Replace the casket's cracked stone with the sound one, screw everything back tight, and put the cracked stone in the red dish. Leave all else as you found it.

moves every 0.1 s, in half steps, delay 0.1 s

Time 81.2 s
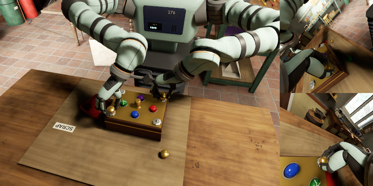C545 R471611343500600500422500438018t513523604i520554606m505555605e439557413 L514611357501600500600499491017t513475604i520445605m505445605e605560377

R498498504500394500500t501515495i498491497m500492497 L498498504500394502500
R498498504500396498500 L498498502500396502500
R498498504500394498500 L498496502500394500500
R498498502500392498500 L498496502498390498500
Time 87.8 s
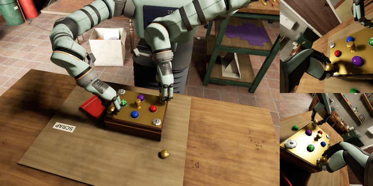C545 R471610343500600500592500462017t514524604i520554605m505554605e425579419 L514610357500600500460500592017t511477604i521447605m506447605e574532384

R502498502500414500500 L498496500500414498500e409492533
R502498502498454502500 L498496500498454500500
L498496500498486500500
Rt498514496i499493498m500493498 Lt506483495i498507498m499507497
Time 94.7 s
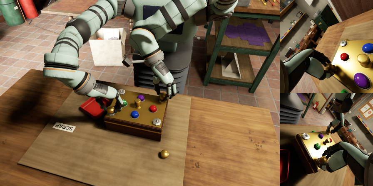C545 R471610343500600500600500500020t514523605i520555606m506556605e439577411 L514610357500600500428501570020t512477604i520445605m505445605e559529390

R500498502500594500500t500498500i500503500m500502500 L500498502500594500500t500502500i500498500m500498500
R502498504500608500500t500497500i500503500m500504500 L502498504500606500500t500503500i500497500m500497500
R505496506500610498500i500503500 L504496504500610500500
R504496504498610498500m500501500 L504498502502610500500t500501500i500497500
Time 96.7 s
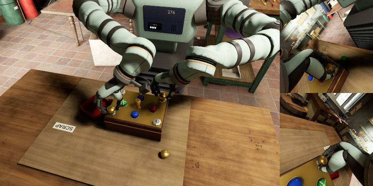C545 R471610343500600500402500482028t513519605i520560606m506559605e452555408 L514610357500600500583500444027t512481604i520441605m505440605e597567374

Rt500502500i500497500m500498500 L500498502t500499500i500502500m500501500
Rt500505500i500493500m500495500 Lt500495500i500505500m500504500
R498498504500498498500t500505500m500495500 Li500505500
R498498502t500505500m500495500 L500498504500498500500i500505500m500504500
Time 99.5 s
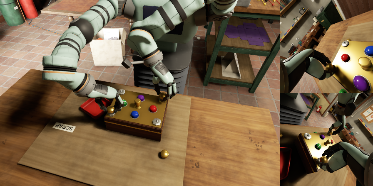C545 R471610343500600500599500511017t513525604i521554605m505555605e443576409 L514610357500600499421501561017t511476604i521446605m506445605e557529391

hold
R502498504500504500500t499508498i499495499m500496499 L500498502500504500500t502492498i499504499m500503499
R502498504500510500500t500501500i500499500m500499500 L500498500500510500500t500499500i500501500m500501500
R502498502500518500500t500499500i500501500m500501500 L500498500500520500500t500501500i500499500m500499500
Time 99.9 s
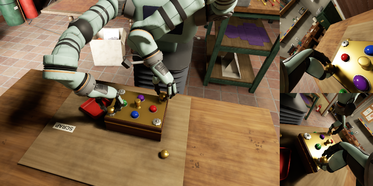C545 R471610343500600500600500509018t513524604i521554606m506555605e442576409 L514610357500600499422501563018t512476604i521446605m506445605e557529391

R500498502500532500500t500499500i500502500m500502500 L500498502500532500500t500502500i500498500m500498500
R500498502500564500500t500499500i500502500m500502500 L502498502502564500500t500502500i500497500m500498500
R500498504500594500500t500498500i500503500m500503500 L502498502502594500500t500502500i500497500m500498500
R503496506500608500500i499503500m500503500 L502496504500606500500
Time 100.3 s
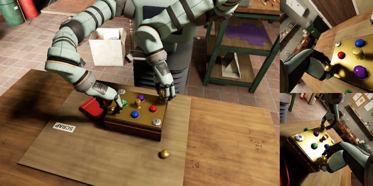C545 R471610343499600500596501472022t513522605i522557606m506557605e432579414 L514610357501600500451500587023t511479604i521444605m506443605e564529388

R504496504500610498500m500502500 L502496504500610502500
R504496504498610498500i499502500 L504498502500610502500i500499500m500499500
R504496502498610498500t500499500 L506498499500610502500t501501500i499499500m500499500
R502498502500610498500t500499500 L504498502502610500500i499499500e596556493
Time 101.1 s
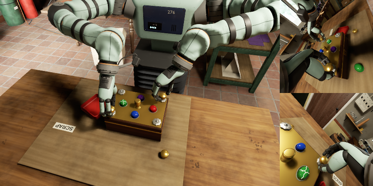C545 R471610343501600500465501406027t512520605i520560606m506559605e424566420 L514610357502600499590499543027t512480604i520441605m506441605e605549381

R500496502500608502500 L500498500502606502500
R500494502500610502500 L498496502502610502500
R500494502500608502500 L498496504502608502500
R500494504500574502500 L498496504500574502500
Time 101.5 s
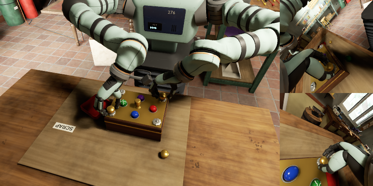C545 R471611343500600500408500460027t512520605i520559605m506559605e442557411 L514610356501600500594499465027t512480604i520440605m506440605e603563376

R502494504500530500500 L498498504500530500500
R501494506
hold
L498496504498500500500
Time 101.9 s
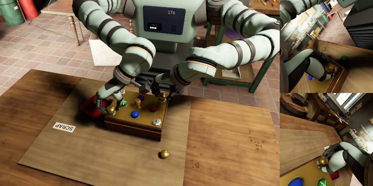C545 R471610343500600499402500482027t512520605i520559605m506559605e452555408 L514610357500600500583500444027t512480604i520440605m506440605e597567374

hold
Rt500505500i500497500m500495500 Lt500496500i500504500m500504500
Ri500496500 L500498502500498500500
R500498504502498500500t500505500m500495500 Li500504500m500504500
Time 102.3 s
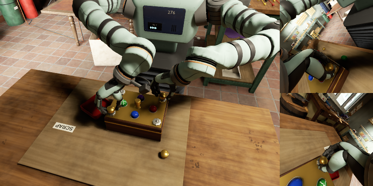C545 R471610343500600500402500482024t513521605i520558605m506557605e452555408 L514610357500600500583500444024t512479604i520442605m506442605e597567374

Rt500499500i500496501m500499500 Lt500496500i500505500m500504500
Rt500502499i499500500m500498499 L500498502500498500500t501499500i500501500m500501500
R498498502498498500500t501509498i499498499m499495498 Lt501493498i499503499m500503499
R500498502498492500500t501515496i499495498m499492497 L500498502500492500500t502487496i499506498m499506497
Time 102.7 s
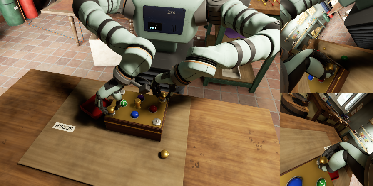C545 R471610343500600501402500481021t513522604i520555606m506556606e452555408 L514610357500600500584500445021t512477604i520444606m506444605e597567374

R500496504500480500500t501512497i500496499m500494498 L500496502500478500500t502485495i499507498m499507497
R498496504500456500500m500493498 L500496504500456500500t502485496i499508498m499508497
R498498504500424500500i499496499 L498496504500424498500
R498498504500402500500t500511497 L498496504498402498500t502486496i498509498e538446520
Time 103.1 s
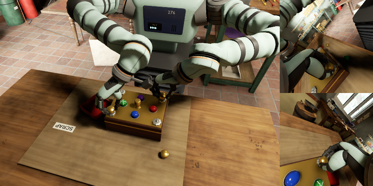C545 R472610343500600500410500457018t513524604i520555605m505555605e447556410 L514610357500600500595500469018t512475604i521444605m505445605e601566375

R498498504500394498500t500513496i499495499m500492497 L498496504498394500500
R498498502500394498500t500515495i499494498 L498498504500394502500
R498498502500394500500m500491496 L498498504500396502500
R498498502500394500500 L498498502498396500500
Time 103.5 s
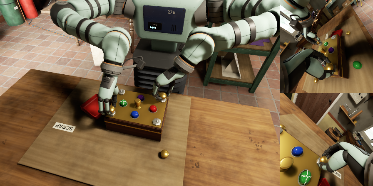C545 R471610343500600501467500406017t514525604i520555605m505555605e428564417 L514610357501600500589499545017t512475604i520445605m504446604e606552380

R498498502500392498500 L498498502498392500500
R498498502500392498500 L498496502498390500500m501505498
R498498500500392498500 L498496502498390500500
R498498500502390498500 L498498500498390498500e379444518
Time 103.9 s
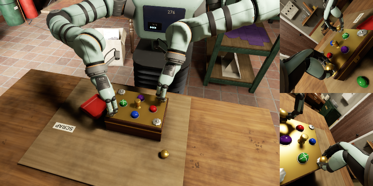C545 R471610343499600500546501411017t514525604i520555605m505555605e419574423 L514610357499600501529499596017t511476604i520445605m505446604e595542381

R500498500502390498500 L498498500500390498500
R500498500500390498500t498514495m500492497 L498496500500390498500
R502498500500394500500 L498496500500394498500
R502498502500402500500 L498496500498402498500
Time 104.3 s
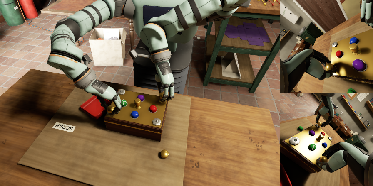C545 R471610343500600500596500473017t514525604i520555605m505555605e427579417 L514610357499600500449499586018t511476604i520446605m505446604e570531386

R502498502500436500500 L498496500498436498500
R504498502500476502500t497513496i499493498 L498496500500476498500
Lt505484495i499506498
R502498504
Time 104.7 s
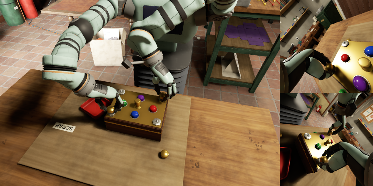C545 R471610343500600500599500511017t514525604i520555605m506555605e442576409 L514610357500600499421500561018t510476604i520446605m505445605e557529391

hold
hold
R502498502502502500500t498511497i499495499m500493498 L500496502502504500500t505488496i499505498m500506498
R502498502502508500500t499504499i500498500m500497499 L500498500502510500500t502495499i500502499m500502499
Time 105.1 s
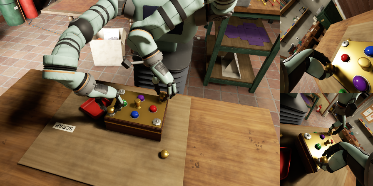C545 R471610343500600500599500510017t513525604i520555605m506555605e442576409 L514610357500600499421500561017t511475604i520446605m505445605e557529391

R502498504500520500500t500499500i500501500m500501500 L500498500500520500500t499500500i500499500m500499500
R502498502500534502500t500499500m500501500e466524517 L500496500500534500500t499501500
R500498502502564502500t500499500i500502500m500502500 L500498502502564498500t499501500i500498500m500498500
R500498504500594500500t500498500i500502500m500502500 L502498502500594500500t500502500i500497500m500498500
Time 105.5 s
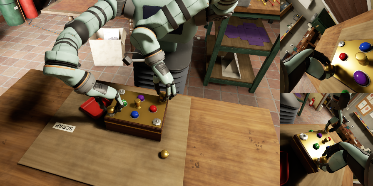C545 R471610343499600500599501490021t513523604i520557605m506557606e437579412 L513610357500600500436500577021t511478604i520445605m505443605e560529390

R503498506498608500500i500502500 L504496504500608500500m500497500
R505496506500610498500 L505496506500610500500t500501499m500499500
R504496504500610498500 L504498504500610500500
R504498502500610500500t500499500m500501500 L504498500500612500500t501501500i500499500
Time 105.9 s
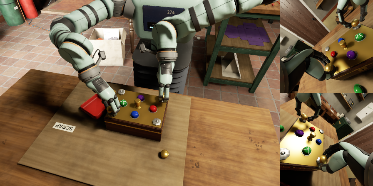C545 R471610343499600501561501421025t513521604i520559605m506559606e421580422 L514610357501600500510500600025t511480604i520442605m505441605e582534383

R504498500500610500500t500499500i500499500 L504498500502612500500
R502496500498608500500t500498500i499500500 L504498500502610502500i500499500m500499500
R500496502498606500500 L502498500500606502500t501501500
R500496502498604500500i500501500 L500496500500602502500e531566489
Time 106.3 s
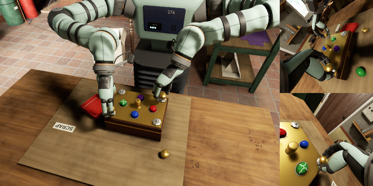C545 R471610343500600501484501401026t513520604i520559605m506559606e421571421 L514610357501600500580499560027t511481604i520441605m505441605e603547381

R500496502500604500500 L500496500500604502500t501500500
R500496502500608500500e592448457 L500498500502608502500
R500496502502610502500 L498498502502610502500
R500494502502608502500 L498496504502608502500
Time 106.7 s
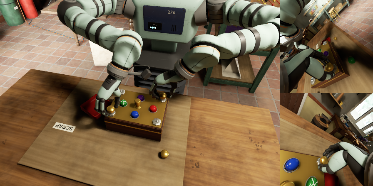C545 R471610343501600500418501442027t513519604i520560605m506559606e436561413 L514610357501600500599499485028t512481604i520441605m505440605e605560378

R500494504500574502500 L498498504500574502500
L496498504500530500500
R499494506500506500500
L498494504
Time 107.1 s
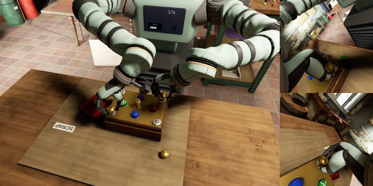C545 R471610343500600500402500482027t513519604i520560605m506559606e452556408 L514610357500600501583500444027t512481604i520441605m505440605e597567374

hold
Rt500501500m500497499 Li500501500m500501500
Rt500504500i500496500m500494499 Lt500496500i500505500m500504500
R500498502500498500500 L500498502498498500500
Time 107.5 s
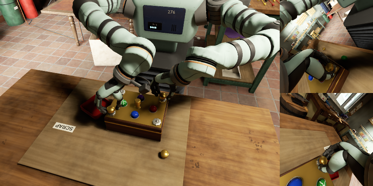C545 R471610343500600500402500482026t513520604i520560605m506558605e452556408 L514610357500600500583500444027t512481604i520441605m505441605e596567374

Rt500504500m500496500 Li500505500m500504500
R500498504500498500500t500501500i500496500m500501500 Lt500497500i500499500m500504500
Rt500501500i499500500m499499500 L500498502500498500500t501500500i500501500m499500500
R500498502500498500500t500507498i499498499m499496498 L500498502500496500500t501494499i499504499m500502499
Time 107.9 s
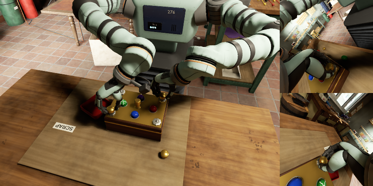C545 R471610343500600500402500481021t513522604i520555605m506556605e452556408 L514610357500600500584500445021t512477604i520443606m505445605e597567374

R500496504500486500500t501511497i499497499m499493498 L500498502500486500500t501490497i499507498m500504498
R500496504500470500500i500496499 L500498502500470500500t500494499i499505499m500502499
R498498504500440500500i500496499 L500496504500440500500t501494498m500502499
R498498504500410498500t499509498 L500496504500410500500t501493498i499506498m500503499
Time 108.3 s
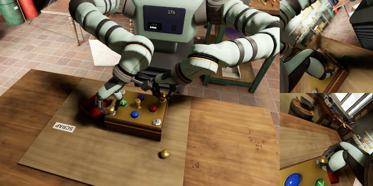C545 R472610343500600501407500464018t514524604i520555605m505555605e448556409 L514610357501600500592499461019t512476604i520444605m505445605e599566375

R498498504500396498500i499495499m500494498 L500498502498396500500t502491498i499507498m500504499e532438521
R498498504500394498500t499511497m500493497 L498498502498394500500t502489497i499508498m500505498
R498498502500394498500t499513496i499494498m500492497 L498496504500396502500t502487497i498508498m500506498
R498498502500394500500i499493498 L498496504500396502500t502487496
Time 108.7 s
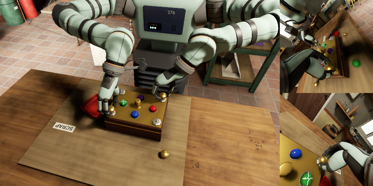C545 R472610343500600501458501409018t514525604i520555605m505555605e429565416 L514610357501600500593499536018t512476604i521445605m505446604e607554380

R498498502500394500500 L498498502500394500500
R498498502500392498500 L498498502498392500500t503487496
R498498502500390498500t498513496 L498496502498390500500
R498498500500390498500 L498496500498388500500
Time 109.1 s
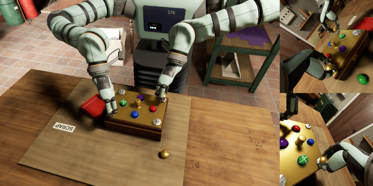C545 R471610343499600501537501407017t514525604i520555605m505555605e419574423 L514610357500600501539499592018t511476604i520445605m505446604e597543381

R498498500500390498500 L498498500498388498500
R498498500500390498500 L498498500500390498500
R500498500502392498500 L498496500500392498500
R500498500502396498500 L498496500500396498500
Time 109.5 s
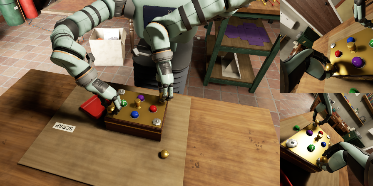C545 R471610343499600500593501464017t514525604i520555605m505555605e425580418 L514610357499600500458499591018t511476604i520446605m505446604e574532385

R502498500500418500500 L498498500500418498500
R502498502500458500500 L498498500500458498500t505486496e454498519
R502498502
L498496502500498500500
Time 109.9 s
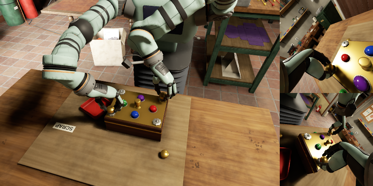C545 R471610343501600500599499511017t514525604i520555605m505555605e442577409 L514610357500600500421500561018t510476604i520446605m505446604e557529391

Rt497513496
hold
R500498502500500500500 L500498500500500500500
hold
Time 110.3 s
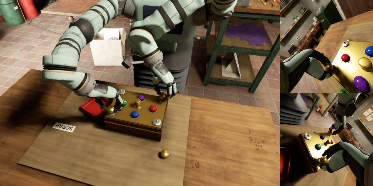C545 R471610343500600500599500511017t514525604i520555605m505555605e443576409 L514610357500600499421501561018t511476604i520446605m505446604e557529391

hold
R502498502 L500498500
Rt498508498i500496499m500494498 L500498500502502500500t504490498i500504499m500503499
R502498502500504500500t499502500i500499500m500499500 L500498502502506500500t501498500i500501500m500501500
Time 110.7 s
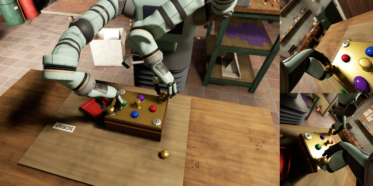C545 R471610343500600500599500511018t513525604i520555605m505555605e442576409 L514610357500600499421501561018t511476604i520446605m505446604e557529391

R502498502500512502500t500499500i500501500m500501500 L500498502502512500500t500501500i500499500m500499500
R502498502502522500500t500499500i500502500m500502500 L498498502502520500500t500501500i500498500m500498500
R502498502502538500500t500498500i500502500m500502500 L498498502502538498500t500502500i500498500m500498500
R502498502500572500500i500502500m500502500 L500498502502572498500t500502500i500497500m500497500
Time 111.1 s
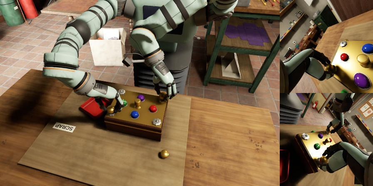C545 R471610343500600500600500498021t513523604i520557605m505557605e439578411 L514610357500600499429500570021t511478604i520444605m505444605e559528391

R500496504500598500500 L502498504502598500500
R503494506498608500500 L505496506500608502500
R505496506498610500500 L504496504500610502500i500499500
R504498504500608498500i499500500 L504498502500610500500t501501500i500499500m500499500
